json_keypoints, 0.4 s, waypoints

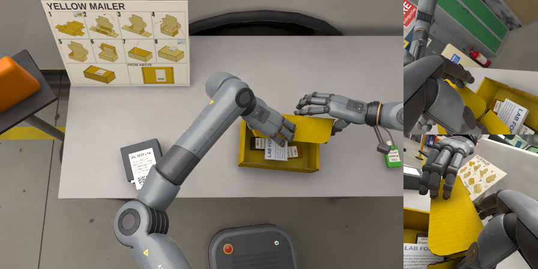R 540 -117 189, 0 40 -92, 59 74 32, 96, tips 18 -12 122, 29 106 123, 6 107 125, -18 107 121. L 522 23 195, 0 -32 -95, 62 74 -25, 86, tips 18 4 124, 28 -95 126, 6 -100 125, -17 -98 121. Base. Camera 326 243 1014, 25 -4 -97, -11 -99 1
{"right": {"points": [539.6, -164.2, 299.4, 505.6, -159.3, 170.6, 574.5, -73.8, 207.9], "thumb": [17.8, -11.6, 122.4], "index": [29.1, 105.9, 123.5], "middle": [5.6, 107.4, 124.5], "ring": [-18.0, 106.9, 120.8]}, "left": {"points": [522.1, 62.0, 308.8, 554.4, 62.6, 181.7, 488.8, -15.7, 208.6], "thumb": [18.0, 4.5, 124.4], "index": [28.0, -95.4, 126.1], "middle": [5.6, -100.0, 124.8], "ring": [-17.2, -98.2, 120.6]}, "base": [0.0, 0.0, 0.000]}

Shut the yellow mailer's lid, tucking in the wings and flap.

{"right": {"points": [504.9, -164.7, 255.7, 473.8, -151.2, 128.3, 517.0, -61.9, 174.1], "thumb": [18.0, -8.6, 123.3], "index": [29.6, 107.1, 123.2], "middle": [5.6, 107.8, 124.5], "ring": [-18.4, 107.0, 120.8]}, "left": {"points": [467.8, 59.3, 255.8, 510.9, 64.7, 135.1, 447.0, 0.9, 143.5], "thumb": [16.9, -7.3, 126.3], "index": [27.8, -90.8, 126.1], "middle": [5.6, -97.1, 124.8], "ring": [-17.1, -94.5, 121.0]}, "base": [0.0, 0.0, -0.001]}
